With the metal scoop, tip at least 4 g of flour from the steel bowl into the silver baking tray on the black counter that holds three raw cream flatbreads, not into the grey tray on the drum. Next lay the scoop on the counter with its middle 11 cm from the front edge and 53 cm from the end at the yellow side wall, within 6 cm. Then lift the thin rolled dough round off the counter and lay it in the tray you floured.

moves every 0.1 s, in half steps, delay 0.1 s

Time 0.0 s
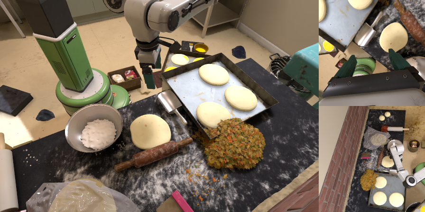C554 R500615367516599499479503402094e547560428

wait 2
Re500498500
Re501494498
R500502500e503492497
Re503490497
Re503488497
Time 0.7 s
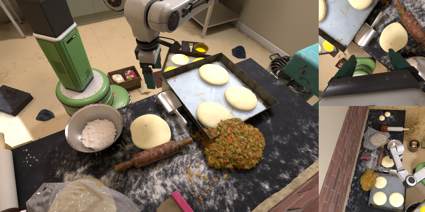C554 R500615367516599499479503402094e547559427

Re503484497
Re503482497
Re503484497
Re503486497
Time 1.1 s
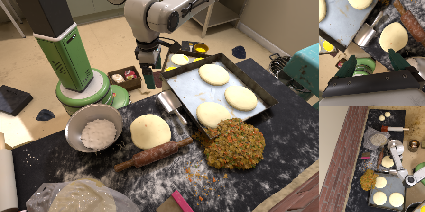C554 R500615367516599499479503402094e548555427

Re503486497
Re503486497
Re503484497
Re503482497
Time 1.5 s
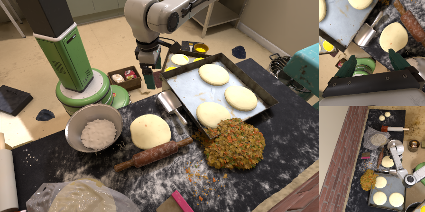C554 R500615367516599499479503402094e548553426

R499498502e501480496
Re501480496
hold
Re501490498
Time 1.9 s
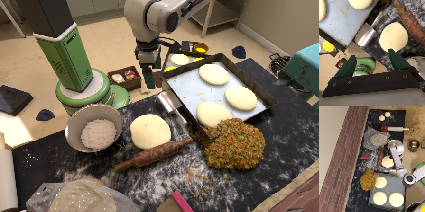C554 R500615367516599499479503402094e549548426

R500498500
hold
hold
hold
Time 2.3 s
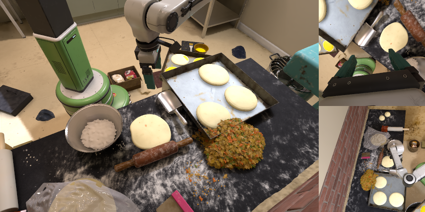C554 R500615367516599499479503402094e549548425

hold
hold
R515504492498514499500
R531512482497528497500
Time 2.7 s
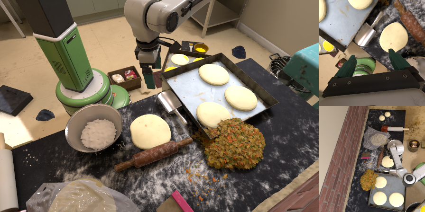C554 R501615366516599498475502403094e549548426

R540518476497536497500
R542522475497538497500
R543528473495538496500
R543532473495538496494e506512521
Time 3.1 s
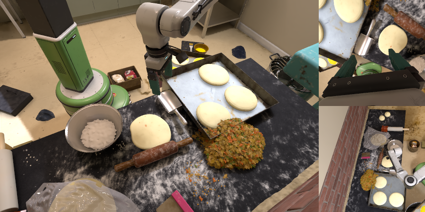C554 R510620361517598492450501413094e550550430

R545538475495538496500e506512518
R546542473495538496486
R546548473495538496500
R546550473494538498491
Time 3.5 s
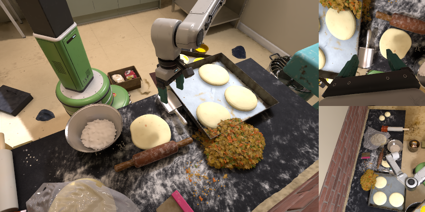C554 R520629355516597484428500430080e551554434

R545558475496538499500
R543558476497534497497
R532546480497526497500
R522532487497518497500
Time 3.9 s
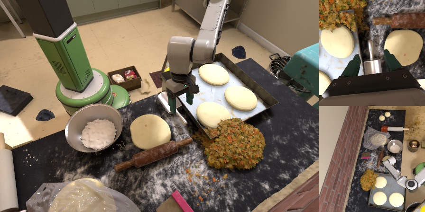C554 R528641350512597479414500450070e551562436

R511516493497510497500
hold
R500500500
hold
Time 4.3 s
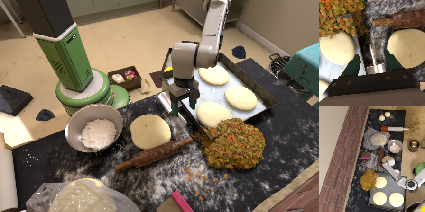C554 R530643349512596477411500454070e551563437

hold
R500504500500500500463
R500508497
R501514496e498502490
R501518496500498500500
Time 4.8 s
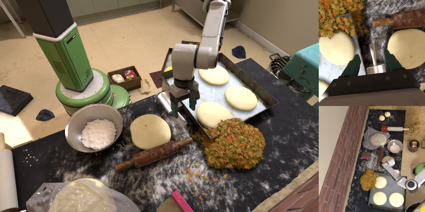C554 R530645349512596477411500454070e551564436

R502520494
R501520493
R502524491
R504526493
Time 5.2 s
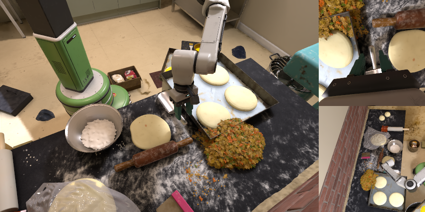C554 R531650347513597477412500453033e550567434

R502528494
R504530495
R505528494
R504526493
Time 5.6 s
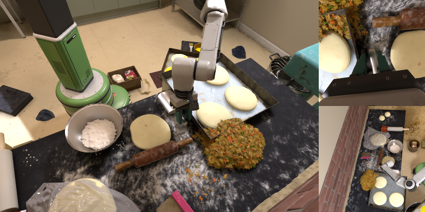C554 R531656346512597477412500453033e549571433

R502522494
R501516496
R500510497
R498506499
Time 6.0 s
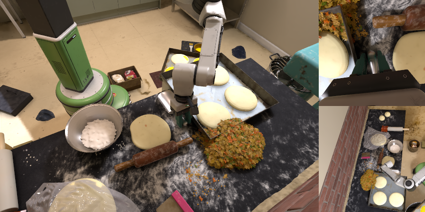C554 R532660345512597477412500453033e548573432

R500502500
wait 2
R500498500500500500467
hold
R500500500
hold
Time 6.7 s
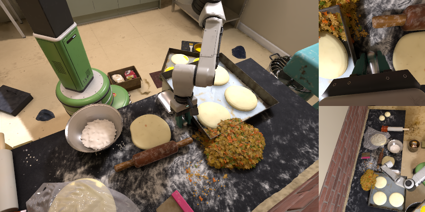C554 R532660345512597477412500453033e548573432

hold
hold
hold
hold
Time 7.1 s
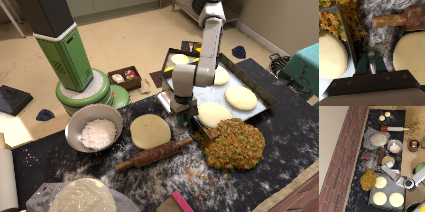C554 R532661345512597477412500453022e548574432

hold
hold
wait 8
R497472503491498495500
R496444507478498489500
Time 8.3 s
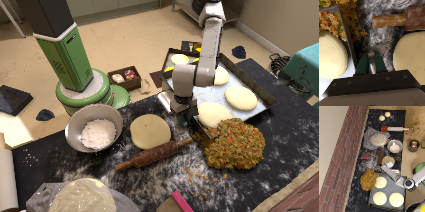C554 R532660345513596476412500453022e548574432

R494420511469500484500
R490410509467502483500e516458552
R477404499469504484500
R466404485470508486500
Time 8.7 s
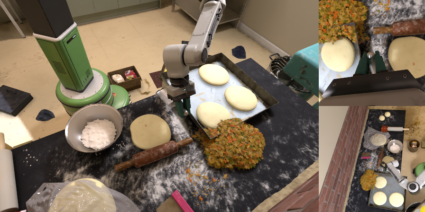C554 R530643347523587456412500453022e552567442

R452408467473514488500
R441412456478518492500
R434416448482520493500
R433416446482520493500
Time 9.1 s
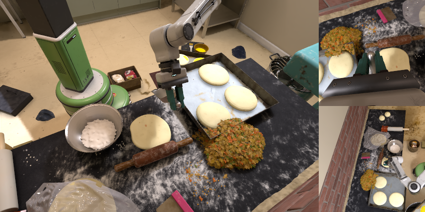C554 R518622338523574437406499465022e552559440

R431418448481520495500
R429420448481520495500
R423428446481520495500
R414436447480522496500
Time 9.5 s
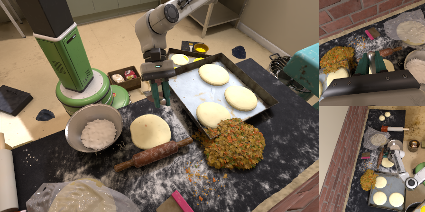C554 R502605326516563424402499479022e550554430

R407448449481524497500
R400458451482524500500
R395470451482524500500
R392476454482524500500
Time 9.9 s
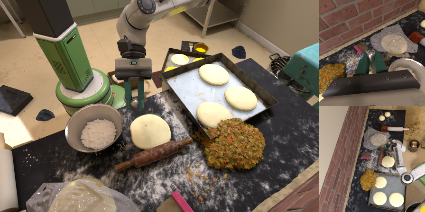C554 R482596316502552415400498496022e545556417

R391478456483524502500
R391480456483524502500
R391480456483524502500
R392480457483524502500
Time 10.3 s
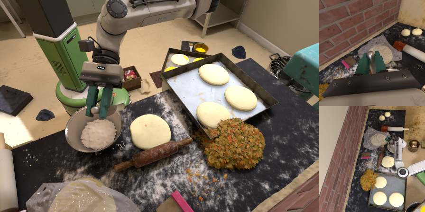C554 R459592306487541410401498514022e537560403

R400480461483522502500
R410482464483520502500
R431486474489516501500
R456492484494510501500
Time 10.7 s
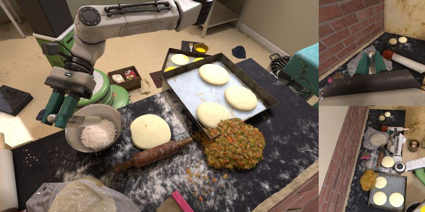C554 R440589298473531409404500528022e528563392

R481496492497506500500
R493498499
hold
hold
hold
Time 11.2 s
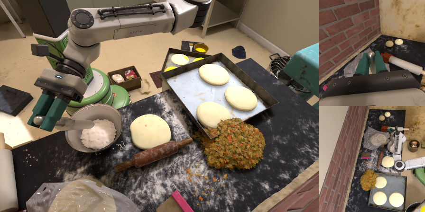C554 R437588298471529409405500531022e527563391

R506514515489500504500
R512528533476500506500
R515536544471500510500
R514536548470500511500
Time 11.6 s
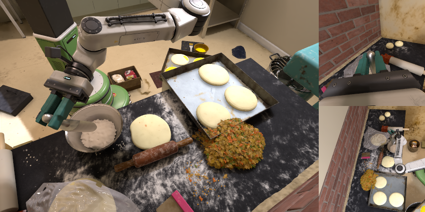C554 R439593303470516406405500531022e530579399

R514538548468500510500
R514538548468498510500
R514538546471498510500
R512538541475500508500
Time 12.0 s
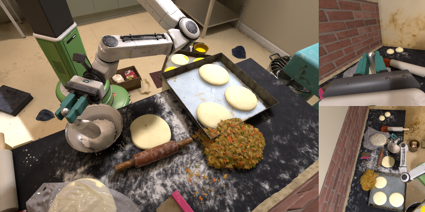C554 R442601313470492405405500530022e528606420

R509538533482500506500
R507536526489500504500
R508530525
R510524529
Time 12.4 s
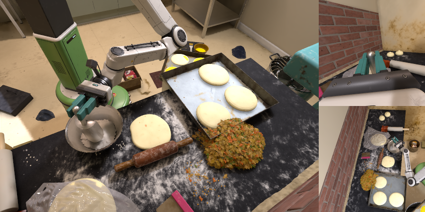C554 R444609319470482406405500530022e521620436

R512514536504500498500e509502539
R511506537508500496500e525484526
R508506525515500494500e545456493
R504510508524500494500e553434458
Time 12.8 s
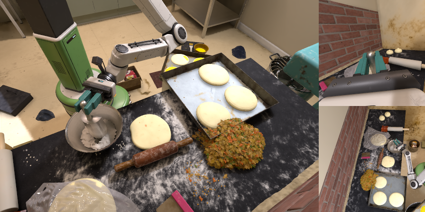C554 R446610326470486406405500530022e523620441

R495514481532500490500e548420418
R486518460536500488500e535408389
R483520449539500488500e520402379
R484526450540500486500
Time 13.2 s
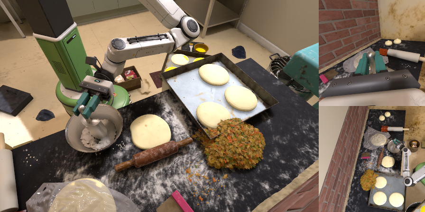C554 R444613321470509405405500530022e532604427

R486536454540500486500
R486546457540500486500
R486554460541500488500
R487558463543500486500
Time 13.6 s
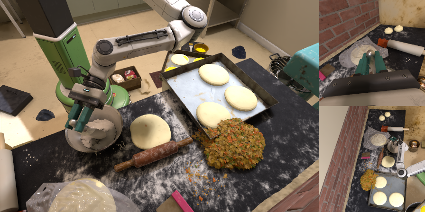C554 R441619309472539412405500530022e530580399

R490558465541500488500
R489542463539500488500
R491526467537500487500
R490504471536500488500
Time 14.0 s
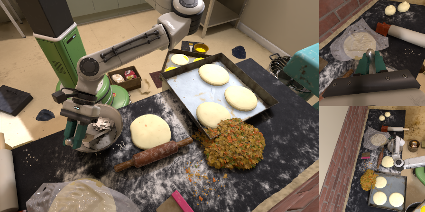C554 R439628302477565427405500530022e520563384

R492476475532500490500e458430460
R492452478528500492500
R494436482521500494500
R493426486514500496500
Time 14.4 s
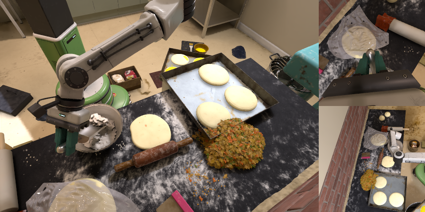C554 R437622298481578441405500530021e514553378

R495438491508500499500
R498458493506500499500
R501480496
R498492499
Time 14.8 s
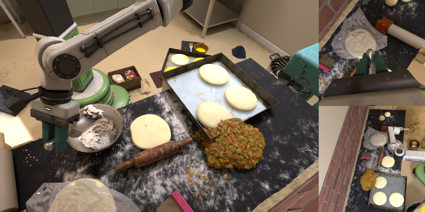C554 R437610296483582445405500530021e511545377

hold
hold
hold
hold
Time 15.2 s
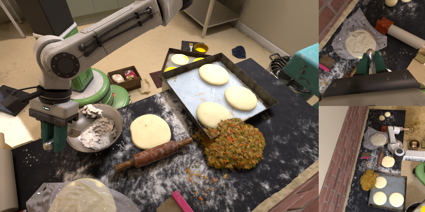C554 R436610295483582445405500530021e511545377

hold
hold
hold
hold
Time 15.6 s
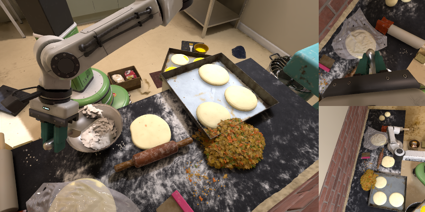C554 R436610295483582445405500530022e511545377

hold
hold
hold
hold
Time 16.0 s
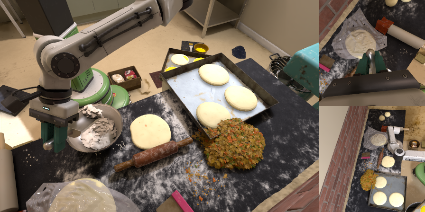C554 R436610295482582445405500530022e511545377

hold
hold
hold
hold
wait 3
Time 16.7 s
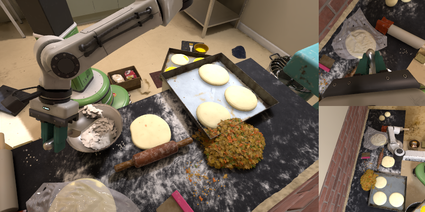C554 R436610295482582445405500530022e511545377

hold
hold
hold
hold
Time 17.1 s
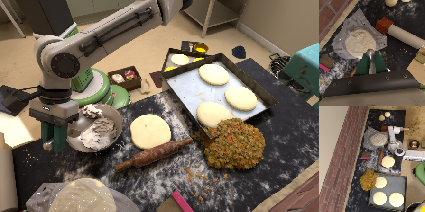C554 R436610295482582445405500530022e511545377

hold
hold
hold
hold
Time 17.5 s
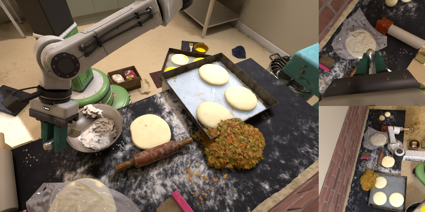C554 R436610295482582445405500530022e511545377

hold
hold
hold
hold
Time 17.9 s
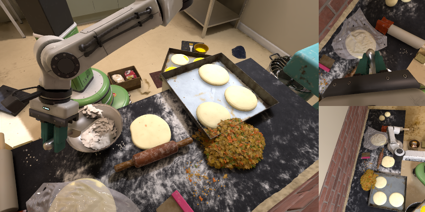C554 R436610295482582445405500530022e511545377

hold
hold
hold
hold
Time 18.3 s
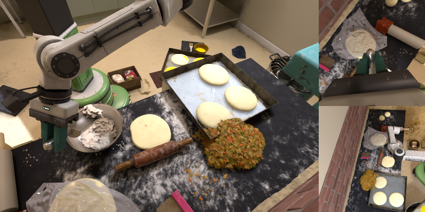C554 R436610295482582445405500530022e511545377

hold
hold
hold
hold
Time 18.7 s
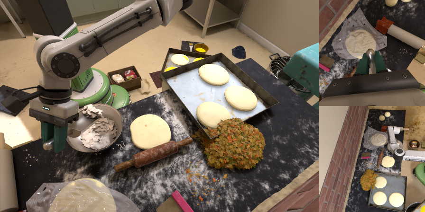C554 R436610295482582445405500530022e511545377

hold
hold
hold
hold
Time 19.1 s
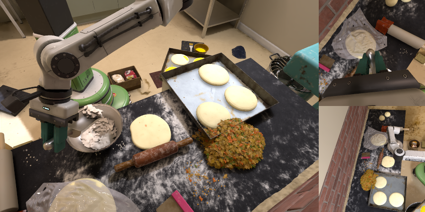C554 R436610295482582445405500530022e511545377

hold
hold
hold
hold
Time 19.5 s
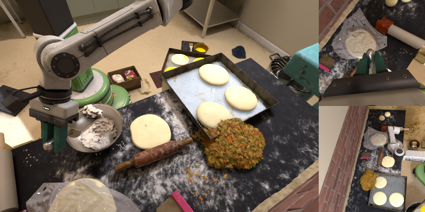C554 R436610295482582445405500530022e511545377

hold
hold
hold
hold
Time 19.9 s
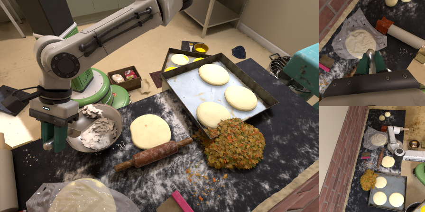C554 R436610295482582445405500530022e511545377

hold
hold
hold
hold
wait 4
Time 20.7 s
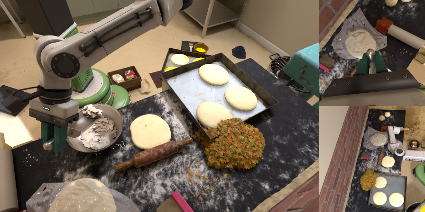C554 R436610295482582445405500530022e511545377

hold
hold
hold
hold
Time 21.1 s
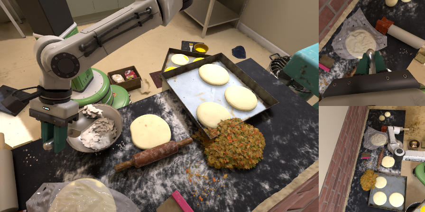C554 R436610295482582445405500530022e511545377

hold
hold
hold
hold
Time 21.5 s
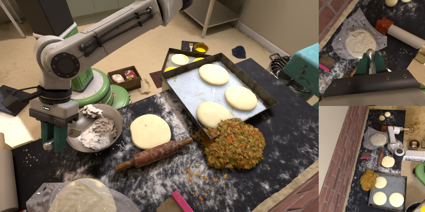C554 R436610295482582445405500530022e511545377

hold
hold
hold
hold
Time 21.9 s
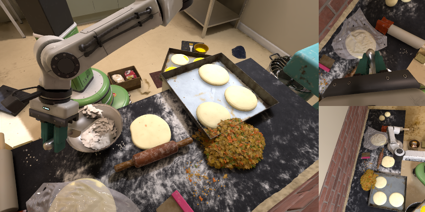C554 R436610295482582445405500530022e511545377

hold
hold
hold
hold
hold
